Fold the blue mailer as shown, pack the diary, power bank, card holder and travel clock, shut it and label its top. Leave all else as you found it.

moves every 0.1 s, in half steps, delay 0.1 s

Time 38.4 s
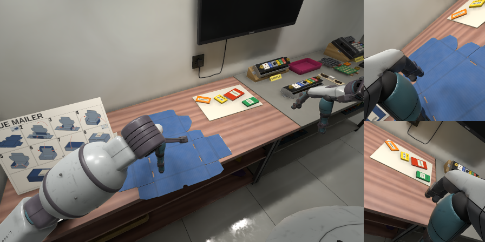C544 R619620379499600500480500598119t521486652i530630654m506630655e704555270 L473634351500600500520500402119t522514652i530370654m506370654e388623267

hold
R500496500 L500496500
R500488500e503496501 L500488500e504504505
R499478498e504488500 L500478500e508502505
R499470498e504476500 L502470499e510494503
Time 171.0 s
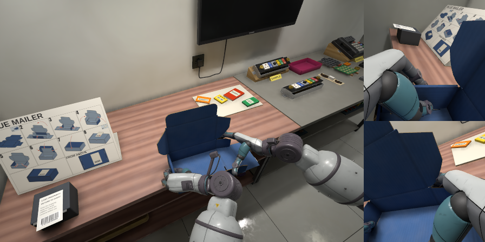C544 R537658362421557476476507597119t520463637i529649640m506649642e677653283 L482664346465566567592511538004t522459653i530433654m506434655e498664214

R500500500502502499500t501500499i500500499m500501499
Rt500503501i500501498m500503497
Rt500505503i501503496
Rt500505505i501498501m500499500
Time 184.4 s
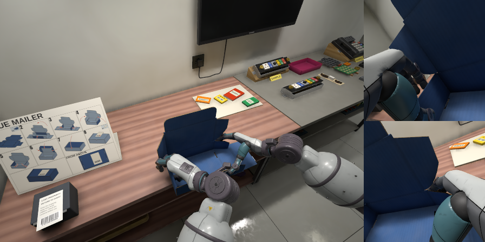C544 R536657362421557478478507597119t522473643i529640648m506639649e676654282 L481657343455585528571553454043t521474653i530410654m505410655e484659212

L501496502505522519500t496505500i500495500
L503500501499528513500t496502500i499500500m501498500
L501502502495528508500t496502500i500501500m501497500e442468471
L501502502496526506500t495501500m501498500
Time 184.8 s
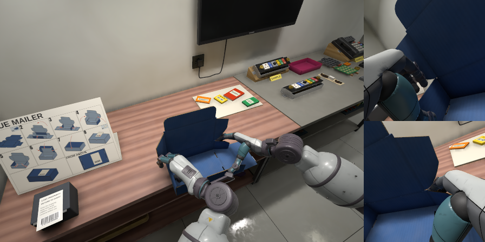C544 R536657362421557478478507597119t523473643i529640648m506639649e676654282 L482655344450578538557563447054t522480653i530404654m505406655e477656206

L501502502496522501500
L500504500496518500500t494500500
L500504500
L497508499
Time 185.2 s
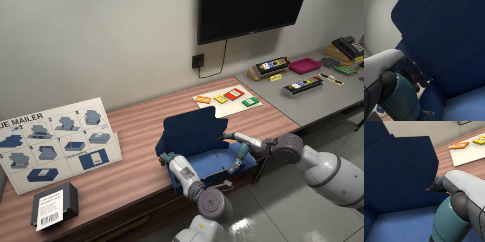C544 R536657362421558478478507597119t523473643i529640648m506639649e675654282 L482655344454578543548562438054t523479653i530405654m506405654e469651202

Lt494501499i500501500
Rt496502501i501499501 Lt493502499
Li500502500
L497506499498502501500
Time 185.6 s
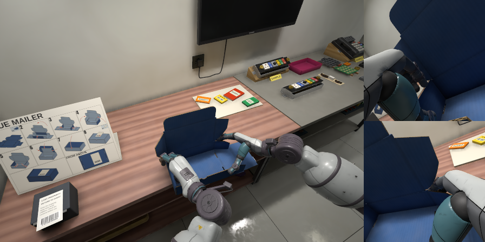C544 R536657362421558478478507597119t523473644i529640648m506639649e675654282 L482656344455578544547562437054t522478653i530404654m506405655e468650202

Li500503500
hold
L497508499t492502500
L497512499496502500500
L497518499i500504500
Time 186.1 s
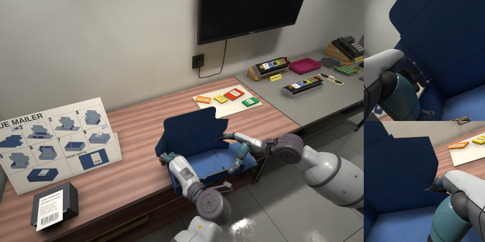C544 R536657362421557478478507597119t523473644i530641648m506639649e675654282 L482656344455578544547562437053t522478653i530404655m506405655e468650202

L497520499494502500500m499500499
L497522499494502500500m500501500
L497522499494502500500t492504499i501507500
L497524497494502500500t492505499
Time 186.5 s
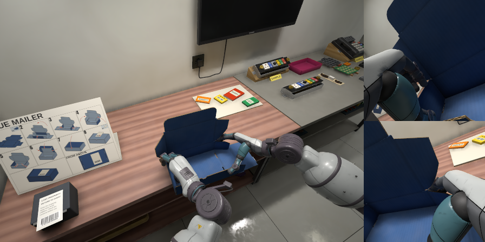C544 R536657362421557478478508597119t523473644i529641648m505639649e675654282 L483656344456579542548560436053t522476653i529402655m506405654e468650202

L497524497494502500500i501508500
L497524497494502500500t492506499i501509500
L497524499494502500500t492507499i501510499
hold
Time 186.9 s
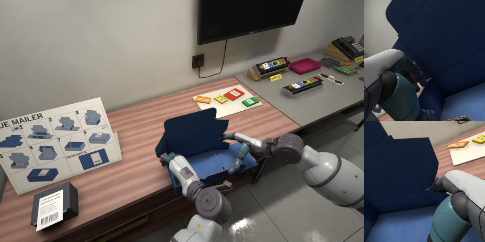C544 R536657362421557478478508597119t523473644i529641648m505639649e675654282 L483657344457580541548559435052t522476653i530402655m506405655e468650202

L497526497t492508499i500511499
Li500512499
Lt492508499
Li500513499
R498502501500500500500 Lt492508499
Rt495501500m502498501 Lt492508499i501514499
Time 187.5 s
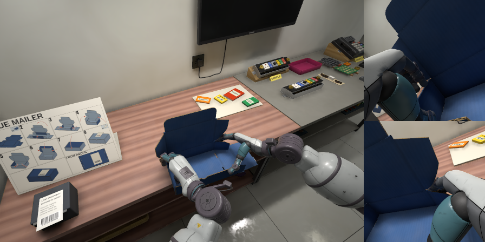C544 R536658362421557477478508597119t523473644i529641648m505639649e675654282 L483656344457580541548559435053t521477653i530403655m506405655e468650203

Lt492509499
hold
R498502501500500500500 Li500515498
hold
Li500515498
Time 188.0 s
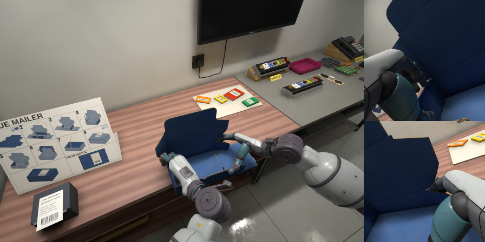C544 R536658362421557477479510597119t522473644i530641648m506640650e675654282 L483656344457580541548559435054t521478653i530403655m506405655e468650203

Li500516498
Rt497501500i500498500 L499524496
Rt499500500i500499500m500499500 L501512497
Rt500499500i500501500m500501500 L504498500494504500500t492511500i500514498m500498500
R498500501t499500500i500501500 L508488499489514493500t493514499i500510498m500494500
L509482496482526487500t495516499i500502499m500491500
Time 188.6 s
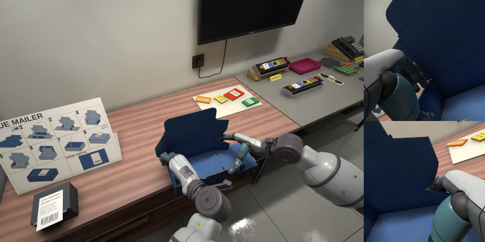C544 R536658362421557477479510597119t523472644i530642647m506641649e675654282 L483656345457581541548558435056t519483653i530407655m506405655e469651203

Rt499501500m500499500 L511476494476540481500t498514499i500492500m500491500e416438500
Ri500499500 L513472495470550477500t501510499i500484501m500493500e395416506
Ri500498501 L516476498467556480500t502505500i500485501m500494500e394406513
L520484501466560485500t504500501m500498500e401404521
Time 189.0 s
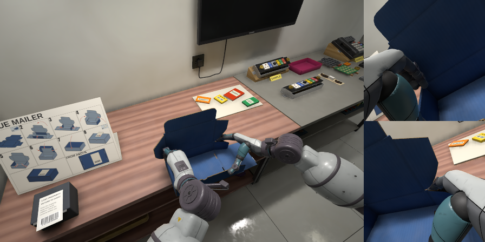C544 R536658362421557477478509597119t522472644i530642647m506641649e675654282 L486652344477591535534542416078t515498652i530404654m506395655e454640204

Rm500498500 L520486501468560484500t505492501
L518488502469560486500t504490501m500501500
L520490507474562493500
Rt499501500 L521494511480564497500
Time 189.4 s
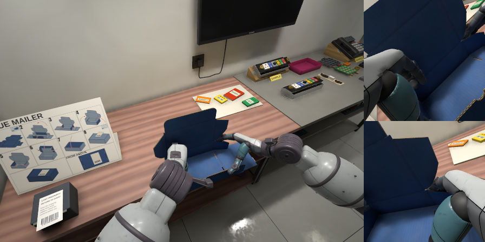C544 R536658362421557477478509597119t523472644i530642647m506641649e675654282 L492649344498599516492516402078t520493653i530395655m506393655e433617213

Ri499498501 L523498515485566499500t501498500
L523500517487566501500
L523500517488566502500
Rt497499499i499500499m500500499 L523504517488564502500
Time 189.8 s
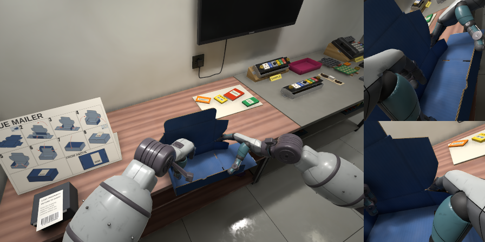C544 R536658362421557477478509597119t523473643i530642647m506641649e675654282 L496649347501600506452506413075t521490653i530395655m506394655e430611222

Rt498495497i499504496m500504496 L516538513492544501500
Rt497490494i499511491m500511491 L506576511
Rt498489489i500513488m500512489 L500582506
Rt500493493i501508493 L500562504500500500500
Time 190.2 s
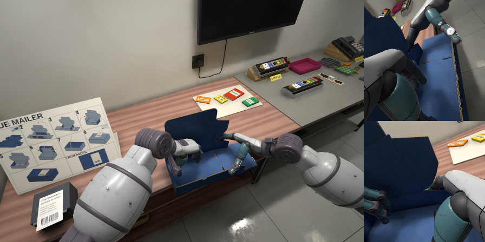C544 R536658362421557477479509597119t520465639i529648642m506647643e675654282 L499660349500600500427500432075t521490653i530395655m506394655e433613232

Rt502499497m500504497 L501544502
Rt503501500 L500534500
L500528500
R502498499t501501502 L499532498i500499500
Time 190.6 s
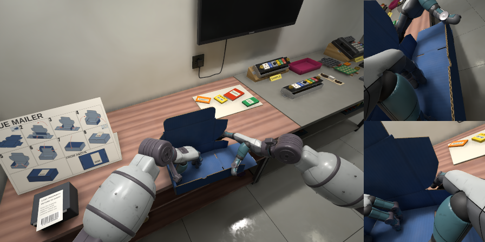C544 R536658362421557477478509597119t521461634i530653637m506654638e675654282 L499667350500600501427501432074t521490653i530395655m506395654e435615231

R518484502504500500500 L497534499
R536468505504502500500 L497534499
R546460508 Li500498500m499499501
R545462511500502500500
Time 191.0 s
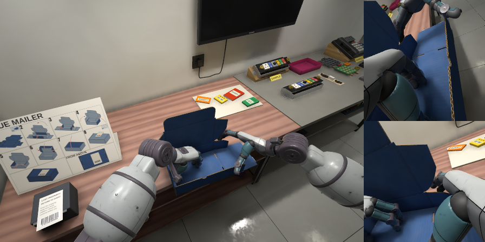C544 R540654362421557479479507598119t522462636i530653637m506654638e679652281 L499667350500600501427501432075t521491653i530396654m506395654e435615232

R545464513 Li499497500
R544468515t500501502i500499501m500499501 Lm499498501
R539476517502496495500t499505504i500495504m500495504 L497534499498498501500t500498501
R531484520507490489500t500509506i500492507m500492507 L496534500498496501500i500496501
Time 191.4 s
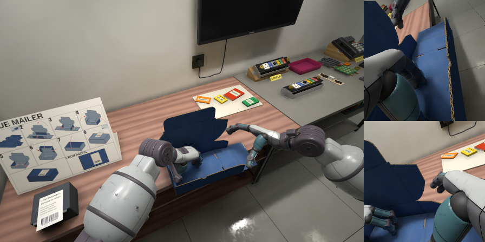C544 R551646363421558480480507598119t522463637i530653637m506653638e688647282 L499667350500600501427501432075t521491653i530396654m506395654e435616232

R533488524508486482500t500511507i500490508m500489508 L496534501498494501500t501498501
R537490529509484477500t500509506i500489509m500489509 L494534502500492500500m499497502
R524502540507484480500i500488508m499488508 L494534502498490501500i499495500
R503516554508486486500t500503502i500488508m499489507 L495534504498490501500
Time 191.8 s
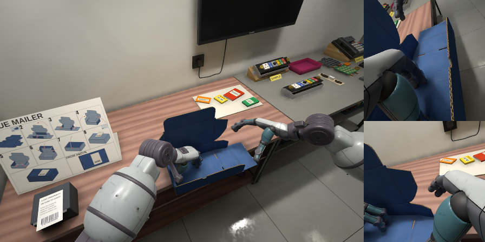C544 R560643368432569477471503596119t522474645i530642647m506641649e698635296 L499667350500600501429501429075t520490653i531396655m506394654e435616231

R493524565508490488500t500502501i500488506m500488505 L493534505498490501500t503498500
R491524566506490487500t500503502i500489504m500489502 L493534505498490501500t503498500i499497500m499499501
R492524563506490487500t500506503i500488502m500488501 L494534502498492501500t502491500i500505500m499502500
R492524563507492489500t500509505i500490501m500489500 L494534500498492501500t502482500i500511500m499506500
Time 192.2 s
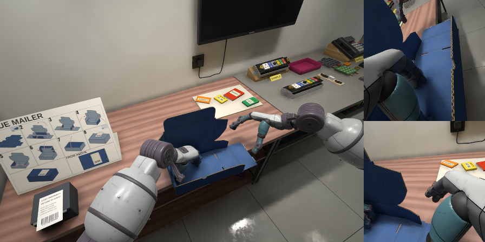C544 R560648380441576475462501593119t521478647i530627654m506627654e694632307 L499667351500600501433501426079t520493653i530392655m506394654e435616231

R492520552507494491500t500510505i500491500m500489500 Lt502475498i500516499m500508499
R493514539505494492500t500511504i500491500m500489500 Lt502477499m500506500
R496510523t500512502i500490500m500489500 Lt502484499i499512500m500502500
R497506510t500509501i500490500m500489500 Lt501493500i499507500m500497500
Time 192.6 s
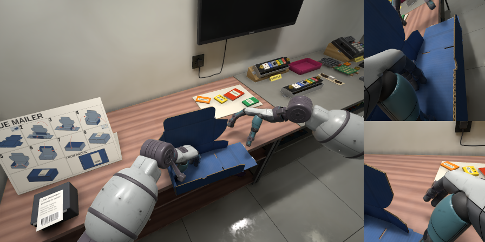C544 R559651389446581475458500591106t521488652i530616655m506614654e690631312 L499667351500600500435500424066t521484653i530396654m506401654e435616231

Rt500509500i500489500m500489500 Lt501499500i499502500m500496500
Rt500509500i500489500m500495500 Lt501503500i499500500
Rt500510500i500495500m500495500 Lt501504501m500497501
Rt500511500i500496500m500496500 Lt501505501i500498501
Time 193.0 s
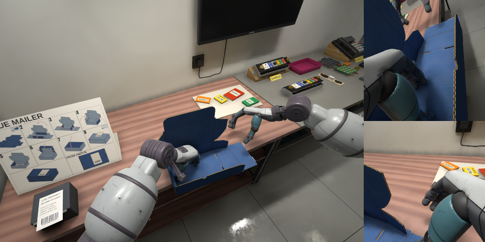C544 R559651390447581475458500591079t521502654i530601655m506602654e690630313 L499667352500600500435500424062t521481652i530399654m506398654e435616231

R496504506t500511500 Lt501506501
Rt500511500m500498500 Lt501507501
R496504506t500505500i500495500m500497500 Li500497500m500497500
Rt500499500i500499500m499500500
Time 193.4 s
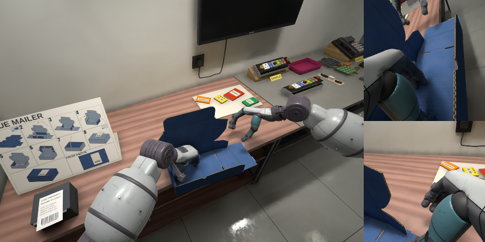C544 R558652390447581475458500591063t521515654i529599655m506598654e689631313 L499667352500600501435501424062t521481653i530399655m506397654e435616231

Rt500500499m500501500 Lt501508500
Rt500502500m500501500 Li499496500
R493514494500504500500
R482538475500514500500
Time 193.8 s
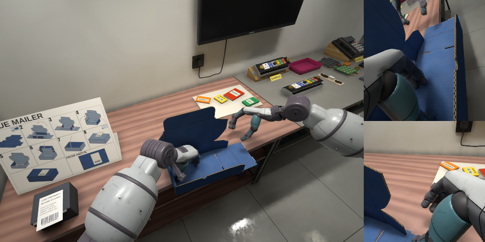C544 R558652391447581476458500591061t522516653i529597655m506598654e689631312 L499667352500600500435501424063t521481652i530399654m506396654e435616231

R468548461497518499500t500501500
R457532465494510496500
R455512472493502492500
R461504472492500490500
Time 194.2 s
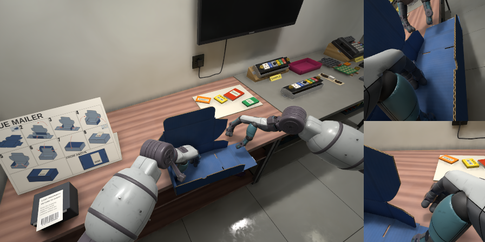C544 R552658383446581478466503594060t522517653i529598655m506598654e683639308 L499667352500600501435501424063t521481652i530399654m506396654e435617231

R471506462493500488500
R481502456496500484500
R484500453501498480500
R480502452507498480500
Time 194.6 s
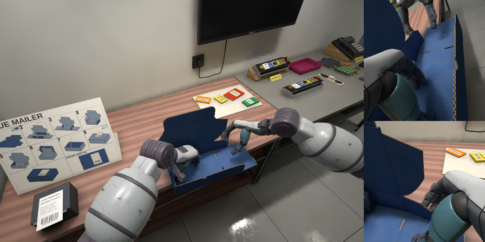C544 R547659375453585475467509594060t522518653i529598655m506598654e679640309 L499667352500600501435501424063t521481652i530399654m506396654e435616231

R471506451514496480500i501500500
R460508455518496480500
R452508465523498481500i501501500
R448510470528500483500
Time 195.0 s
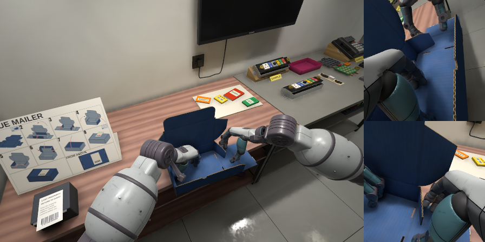C544 R541659364467593486467503594060t522518653i530598655m506598654e670644309 L499667352500600501435501424063t521481652i530399654m506396654e435617231

R445510478529500487500e449522500
R442510488527500492500
R463494497519498495500
R504466505509498496500
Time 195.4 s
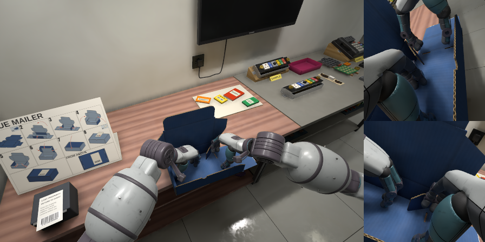C544 R531660361475597505467487594060t522518653i530598655m506598654e661648309 L499667352500600501435501424063t521481652i530399654m506396654e435617231

R541444501503502503500
R557444481498506511500
R562458461497508514500e567490468
R566474460497510514500e580486457
